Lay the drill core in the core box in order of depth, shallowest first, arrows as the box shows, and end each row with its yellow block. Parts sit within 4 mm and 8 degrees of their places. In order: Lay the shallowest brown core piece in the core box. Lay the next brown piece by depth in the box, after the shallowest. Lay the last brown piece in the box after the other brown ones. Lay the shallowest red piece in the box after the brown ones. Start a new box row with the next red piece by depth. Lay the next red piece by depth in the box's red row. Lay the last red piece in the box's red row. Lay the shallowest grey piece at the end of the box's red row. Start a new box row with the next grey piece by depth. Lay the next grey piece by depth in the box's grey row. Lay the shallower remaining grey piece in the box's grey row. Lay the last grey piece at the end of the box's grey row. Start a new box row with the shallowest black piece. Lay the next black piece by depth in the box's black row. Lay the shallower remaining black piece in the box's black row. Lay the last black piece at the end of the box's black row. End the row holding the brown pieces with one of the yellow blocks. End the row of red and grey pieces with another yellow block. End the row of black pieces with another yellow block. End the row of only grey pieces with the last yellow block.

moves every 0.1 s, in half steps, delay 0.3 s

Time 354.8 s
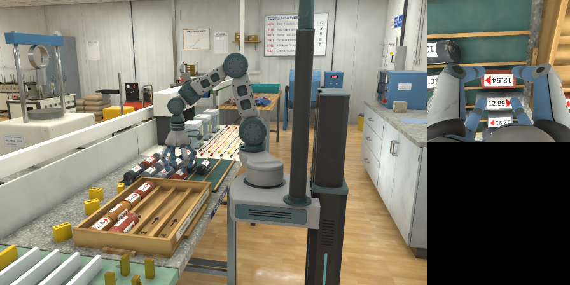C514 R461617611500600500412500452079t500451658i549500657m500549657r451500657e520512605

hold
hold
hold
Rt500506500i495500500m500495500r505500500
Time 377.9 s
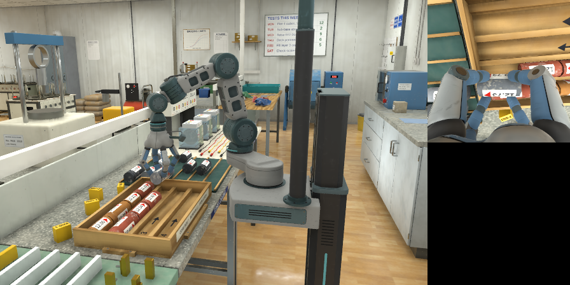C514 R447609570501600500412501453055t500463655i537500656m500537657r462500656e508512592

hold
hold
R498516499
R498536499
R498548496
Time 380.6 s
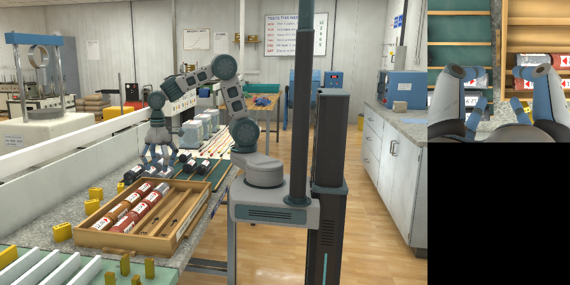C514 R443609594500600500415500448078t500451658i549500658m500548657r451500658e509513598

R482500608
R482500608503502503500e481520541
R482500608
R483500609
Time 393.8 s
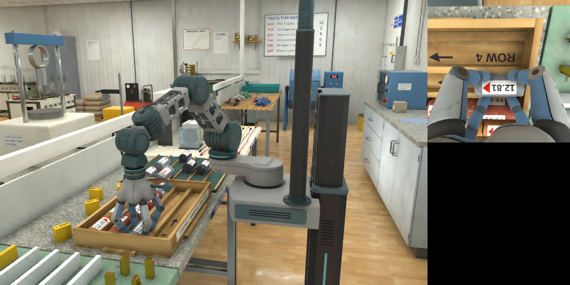C514 R444624486501600502414502448055t500464656i537500656m500538657r462500657e481530539

R500498500t500510497i483501494m498480493r520501493
Rt500500499i501500500m500501500r499500500
R500494500t500498500i502500500m500502500r497500500
R500490500t500496500i504500500m500504500r496500500
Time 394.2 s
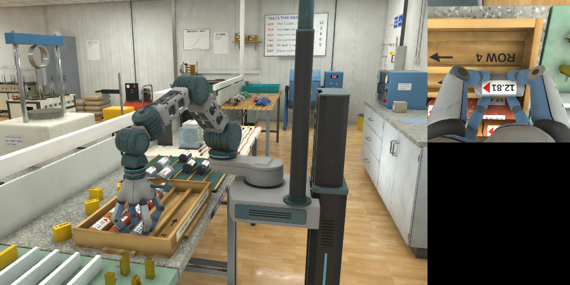C514 R444624486501600502414502448055t500464656i537500656m500538657r462500657e481530539

R499476504t500490501i509500500m500509500r491500500
R498456512t500490501i509500500
R494442535i507500501
R492438564
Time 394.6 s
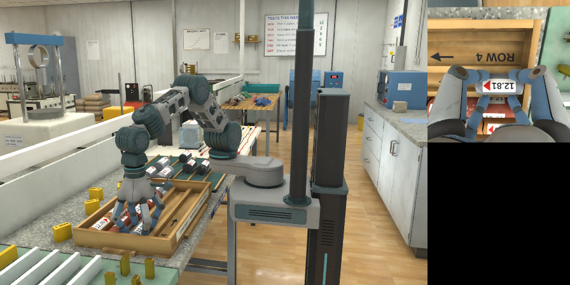C514 R444623486501600502414502448062t500460656i541500657m500541657r458500657e481529539

R489454590500500500500
R486476606
R485492610500500500500
R483498612
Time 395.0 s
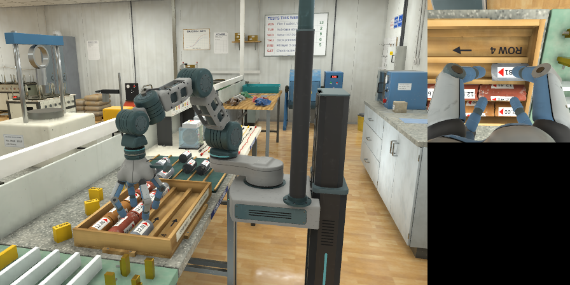C514 R442611495501600502414502448078t500452657i549500657m500548657r452500657e483524547

R485500613
R485500613500500500500
R485500613
R485500613
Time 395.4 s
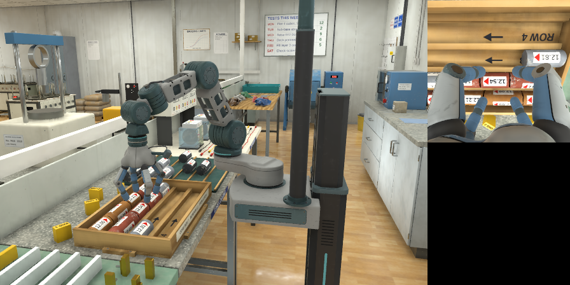C514 R439609519501600501414501448078t500452657i549500658m500549657r451500657e488519563

R485500610e523498556
R485498610
R485498613
R483500612500498500500
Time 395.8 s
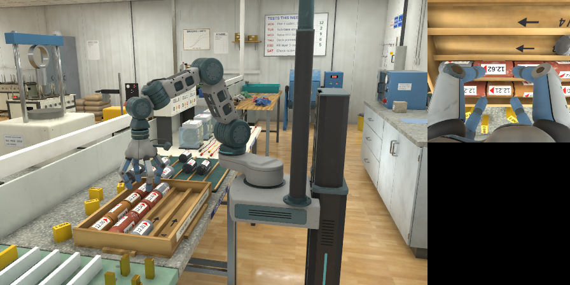C514 R436609544500600501414501448078t500452657i549500658m500549657r451500657e493516576

R483500612
R485500613
R486500612
R486500612
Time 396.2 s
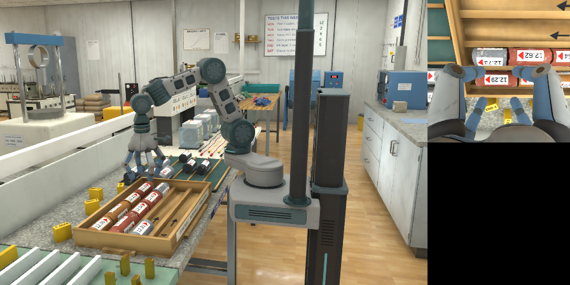C514 R434609565500600500415501448078t500452657i549500658m500549657r451500657e496516587

R483500612500500503500
R483500612
R486506609
R485518603e485522542
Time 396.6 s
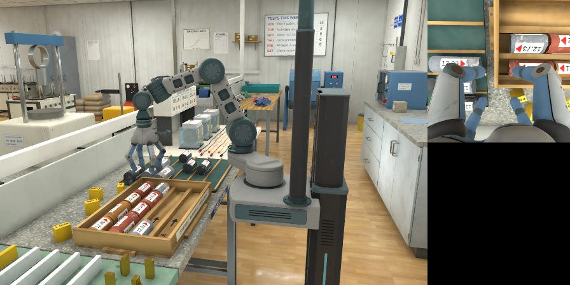C514 R430609592500600500415500447078t500452657i549500658m500549657r451500657e497517596

R489530580
R494538550
R497532521
hold
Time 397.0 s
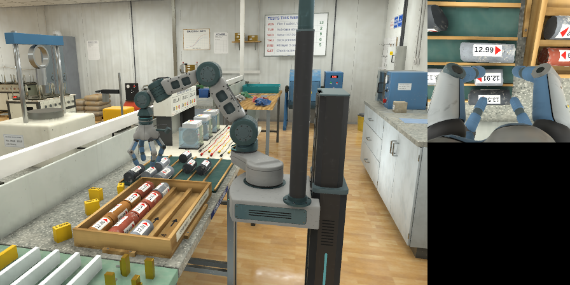C514 R427611615500600500415500447078t500452657i549500658m500549657r451500657e495520605

R500502500
hold
hold
hold
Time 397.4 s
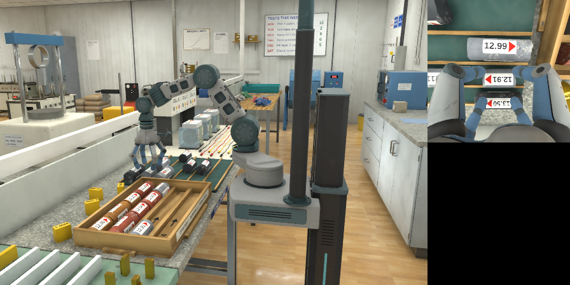C514 R427617620500600500415500447078t500452657i549500658m500549657r451500657e492523608

R501516498
R501534498498500499500
R500540500
R502532501
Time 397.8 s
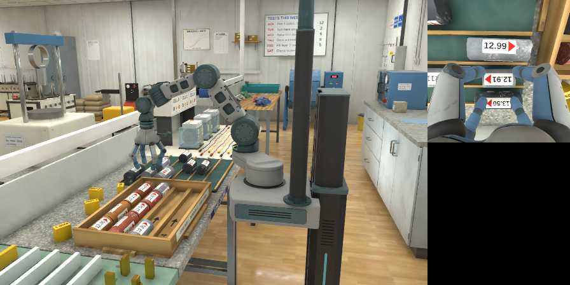C514 R427617620499600500415500447078t500452657i549500658m500549657r451500657e492523608

R500516500
hold
R500500500
hold
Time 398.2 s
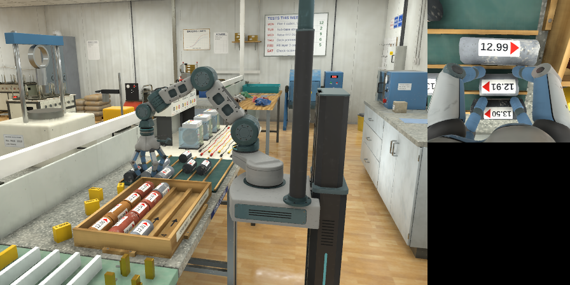C514 R427624620500600499415500447078t500452657i549500658m500549657r451500657e490525608

Rt500504501i495500500m500496501r504500501
hold
Rt500505500i495500500m500496500r504500500
Rt500506500i495500500m500495500r505500500
Rt500506500i495500500m500494500r505500500
Rt500505500i494500500r505500500
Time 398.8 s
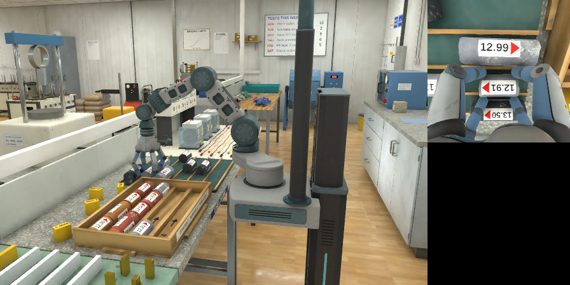C514 R427624620500600499415500447075t500453658i547500658m500547657r453500657e490525609

Rt500500499i494500500m500500499r499500500
Rt500511496i485500495m500484495r516500495
Rt500522492i470500488m500469488r532500488
Rt500529488i459500479m500457479r544500479
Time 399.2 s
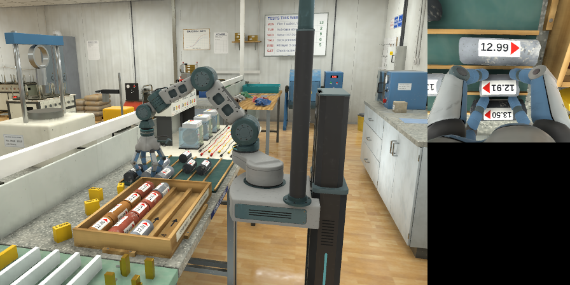C514 R427624620500600499415500447064t500459658i541500658m500542658r457500658e490525609

R500498500t500526489m500459480r541500480
R500488500
R498470499
R500442494i463500481
R503420484
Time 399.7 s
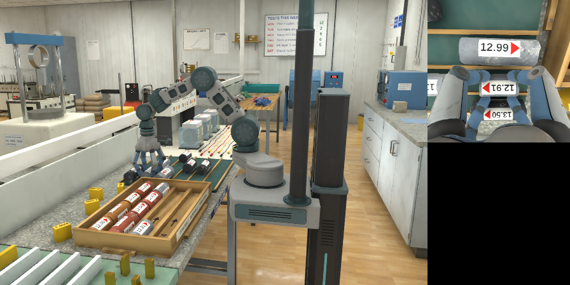C514 R427624620500600499415500447056t500464656i537500657m500539657r461500657e490525609

R511424454
R518444421
R522468398
R523486390
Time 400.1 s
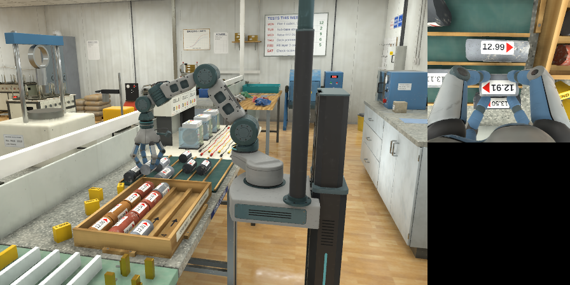C514 R427616619500600499415500447054t500464656i536500657m500538657r462500657e493521607

R524496389
R525498387
R525498387
R524498389
